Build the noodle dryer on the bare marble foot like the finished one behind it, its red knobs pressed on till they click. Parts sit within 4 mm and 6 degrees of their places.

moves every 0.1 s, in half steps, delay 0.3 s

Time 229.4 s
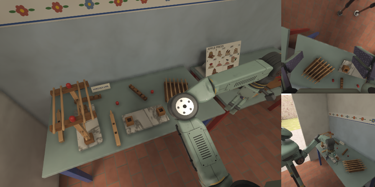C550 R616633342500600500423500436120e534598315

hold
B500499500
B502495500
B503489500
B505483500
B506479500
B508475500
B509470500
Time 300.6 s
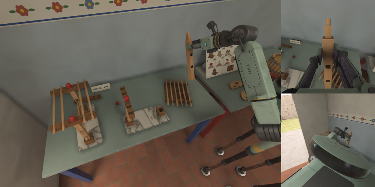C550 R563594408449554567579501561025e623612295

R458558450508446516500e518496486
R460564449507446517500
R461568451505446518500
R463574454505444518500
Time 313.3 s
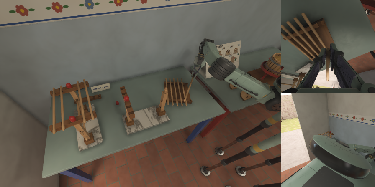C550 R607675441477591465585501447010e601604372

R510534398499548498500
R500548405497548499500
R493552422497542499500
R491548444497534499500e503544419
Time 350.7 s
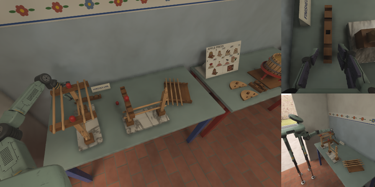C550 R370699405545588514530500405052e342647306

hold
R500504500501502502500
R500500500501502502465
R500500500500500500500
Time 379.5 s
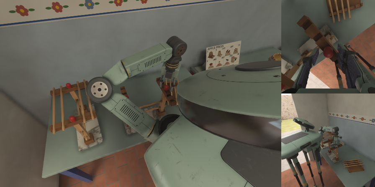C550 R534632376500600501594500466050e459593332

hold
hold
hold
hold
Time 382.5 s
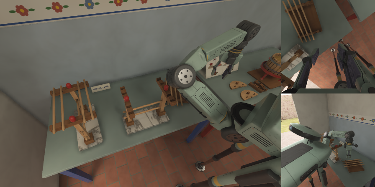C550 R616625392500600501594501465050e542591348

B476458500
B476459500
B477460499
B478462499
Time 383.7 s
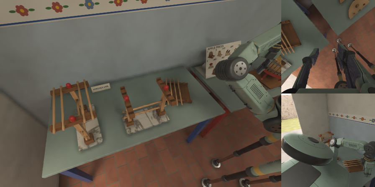C550 R672625403500600501594501465050e598591359

B492486500
B494489500
B495492500
B497496500
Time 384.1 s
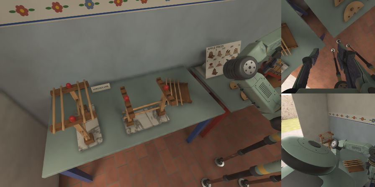C550 R681625405499600501594501465050e606591360

hold
hold
hold
hold
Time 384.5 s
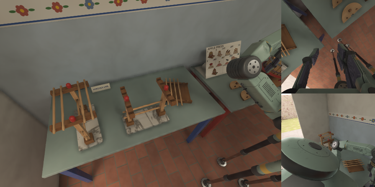C550 R683625405500600501594501465050e609591361

R469492505500496500477
R437490513500492500500
R412494517500492500500
R400500521500492500500
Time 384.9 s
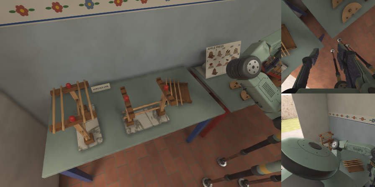C550 R681624405499600501594501466050e608591360

R396504521500490500500
R391508521500490500500
R395514519499492503500e480520457
R396518521499492503500e487506453
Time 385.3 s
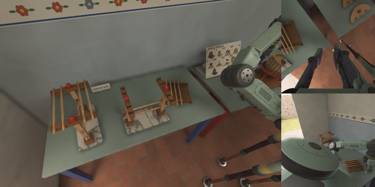C550 R660624410500600501596500473027e600599352

R396520521501492502500e487512462
R394524522501494502500e489508463
R396530521501494502500e495500464
R397534520501492502500e493508474
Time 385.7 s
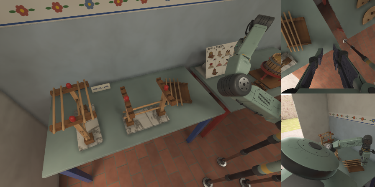C550 R637627415500600500598500479027e596603343

R400538521500492500500
R403542521500494500500
R405546520501494502500
R406550520501494502500e498506492
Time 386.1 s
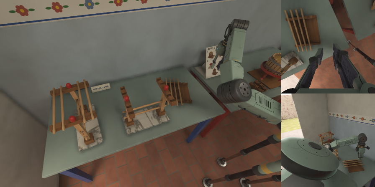C550 R615634419501600500599499484027e594606338

R408556519501494502500e499502494
R410560518501494502500
R415564519501494502500
R417568518501494502500
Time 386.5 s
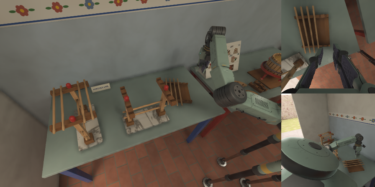C550 R595645423501600499599499488027e593609337

R422572518
R427576516501498502500
R432582517501498502500
R436586515
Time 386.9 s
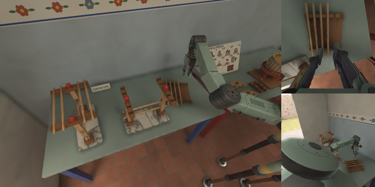C550 R576659427501600499600499492027e591617340

R440592515
R446592513
R453586513
R463574511
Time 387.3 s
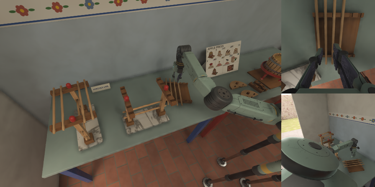C550 R562678430501600499600499493027e590626345

R479544507
R496514505
hold
hold
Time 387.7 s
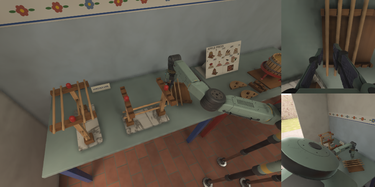C550 R554693432501600499600499493027e590633349

R499522503
R499542503
R501550502501500502500
R501544502
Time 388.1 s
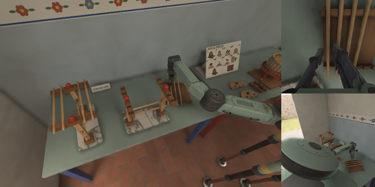C550 R554695432500600500600500493027e590635349

R500534500
R500526500
R500514500
hold
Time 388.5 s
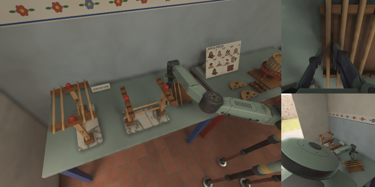C550 R554704433499600500600501493027e589639349

hold
R500500500500500500473
hold
hold
hold
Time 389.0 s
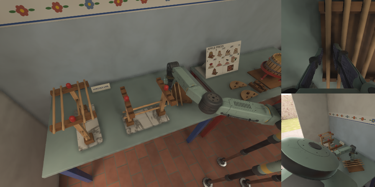C550 R554706433499600500600501493026e589640349

hold
hold
hold
hold
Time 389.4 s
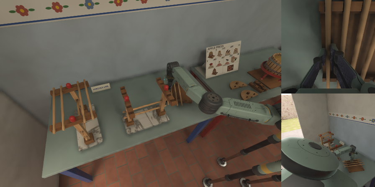C550 R554706433499600500600501493011e589640349

R500496500
R500476500
R500456500
R500442500
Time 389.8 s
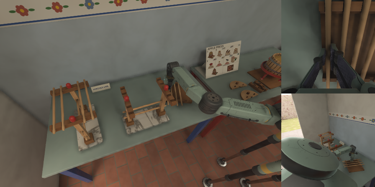C550 R554706433499600500600501493010e589640349

R500444500
R500464500
hold
hold
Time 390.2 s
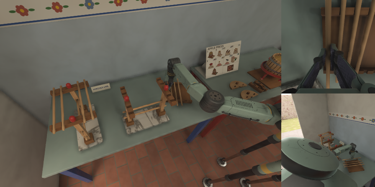C550 R554695433499600500600501493010e589635349

hold
R498464496501488497500
R495424491501476493500
R494400485501470493500
R494398485501468493500
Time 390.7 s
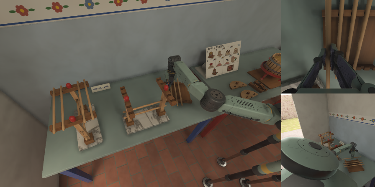C550 R554693432500600500600500494010e590633349

R490396481500466491500
R488396477502466490500
R484398470503464492500
R481402465503462492500
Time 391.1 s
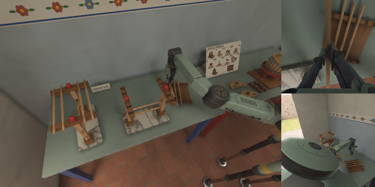C550 R553672430505600502598495517010e591623349

R479404459504462491500
R476408454504460491500
R472414447504460491500
R469414442506458490500
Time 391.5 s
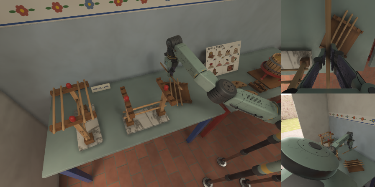C550 R550652424510599505591489539010e593615349

R467420436507456492500
R466430434508456494500
R462436427508454494500
R460442424510452493500
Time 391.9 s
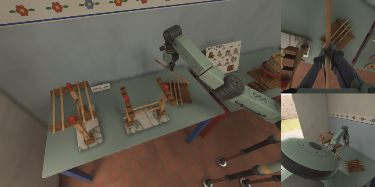C550 R543631411515598515571479567010e596605346

R455450418511448494500
R454460416512448496500
R453470414512446498500
R455480418512448498500
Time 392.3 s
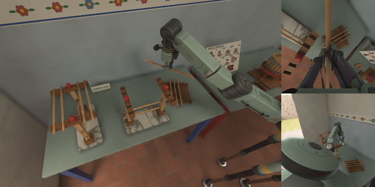C550 R534617395513596526542471586010e597600341

R455492418513446500500
R457506423513448500500
R457524421514450502500
R457542423513456502500
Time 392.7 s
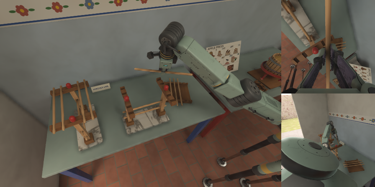C550 R524611377502592538504462592010e597599324

R461564430507470501500
R470580446503486501500
R480582465
R489570479
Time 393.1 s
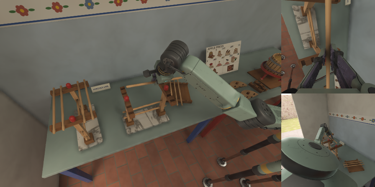C550 R514618360486589544474454585010e598605303

R496540488
R500514496500500500500
hold
R500498500
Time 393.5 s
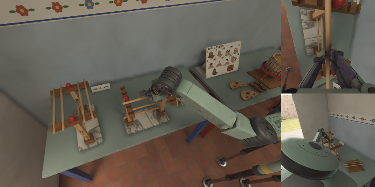C550 R510634354484588544471453583010e598613295

hold
hold
R501504502
R498510501
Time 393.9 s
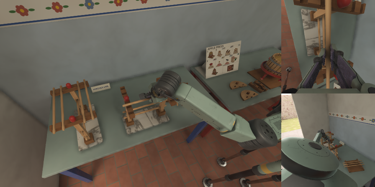C550 R510634353484588544471453583010e598613295

R498512501
R498510501
R500510500
R500510500
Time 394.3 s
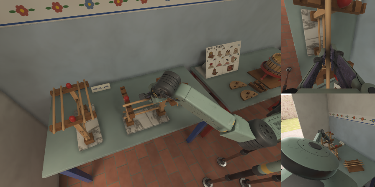C550 R510635353484588544471453583010e598614295

R500512500
R500512500
R500512500
R500510500
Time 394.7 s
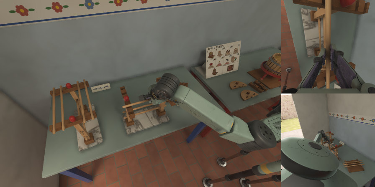C550 R510638354484588544471453583010e598615294

R500510500
R500510500
hold
R500504500
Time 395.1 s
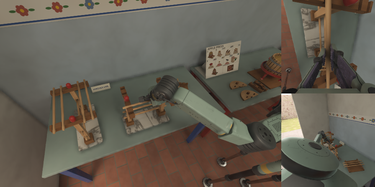C550 R510640354484588544471453583010e598616293

hold
R500500500
R500498500
hold
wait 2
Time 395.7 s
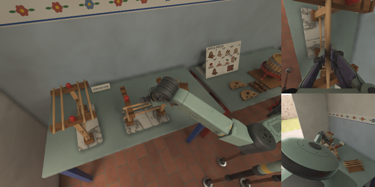C550 R510641354484588544471453583010e598617293

hold
R500498500500500500516
hold
R500498500
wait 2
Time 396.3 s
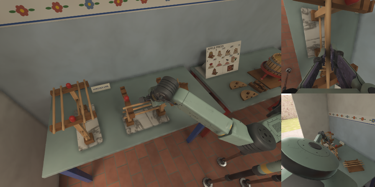C550 R510640354484588544471453583015e598616293

hold
R500498500
R501474497
R503448494500502500500
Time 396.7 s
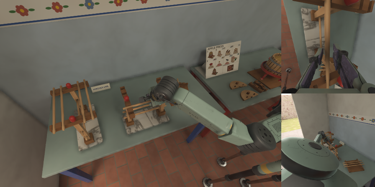C550 R510640354484588544471453583027e598616293

R513432507497512499500
R520430526493526499500
R530440552490540498500
R539456570487550498500
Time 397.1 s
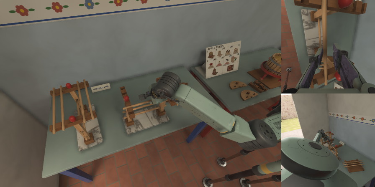C550 R511633353485588544472453584027e598614294

R546472584486554498500
R551480593485556501500
R554494596486554503500
R554504596486552503500
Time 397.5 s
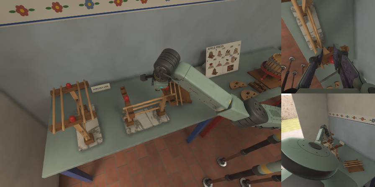C550 R519621367502592539505461592027e595604317

R554516598488552504500
R551524597488548504500
R552536595489548506500
R548542588492544506500
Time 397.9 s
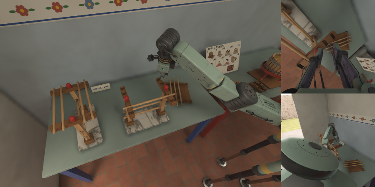C550 R531621388512596526541471586027e595602333

R544550585492542506500
R544556583495542507500
R543566582495540507500
R540572576495538507500
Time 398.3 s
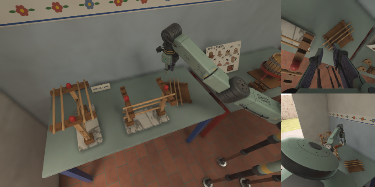C550 R541628405515598516567479571027e595604341

R540576572495538507500
R534582566497538508500
R532588562497536508500
R530590557497534508500
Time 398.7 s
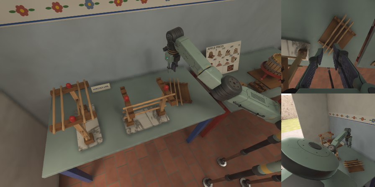C550 R551645424512599506588487546027e594612350

R527592551499532507500
R525598548499532507500
R522602543500530509500
R520600539500528509500
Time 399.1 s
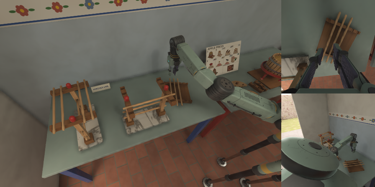C550 R558665436507600501597493522027e593620356

R518596534501528506500
R515586528500524504500
R508550516500514504500
R503518505
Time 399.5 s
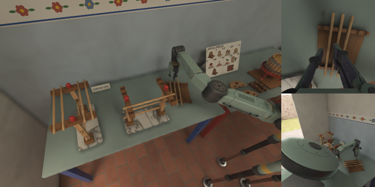C550 R563687445502600500600498499027e593630360

hold
hold
R501520502
R501540502
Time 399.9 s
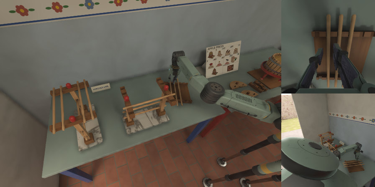C550 R564693447500600500600500493027e593633361

R500548500
R500546500
R500534500
R502524499
